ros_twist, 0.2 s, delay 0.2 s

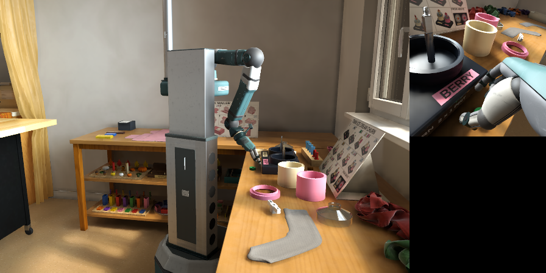R -11 -346 797, 30 -34 -89, -75 -67 0, 31, tips 15 15 124, 15 78 125, 6 43 74. Base. Camera -1465 -986 1224, 82 54 -19, 55 -84 -1

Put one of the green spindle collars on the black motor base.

twist: {linear: {x: -0.031, y: 0.038, z: 0.005}, angular: {x: 0.00, y: 0.00, z: -0.11}}
gripper: {position: 0.031}
thumb: {thumb_x: 0.000, thumb_y: 0.000, thumb_z: 0.000}
index: {index_x: 0.000, index_y: 0.000, index_z: 0.000}
middle: {middle_x: 0.000, middle_y: 0.000, middle_z: 0.000}
cmd_vel: {linear: {x: 0.000, y: 0.000}, angular: {z: 0.00}}
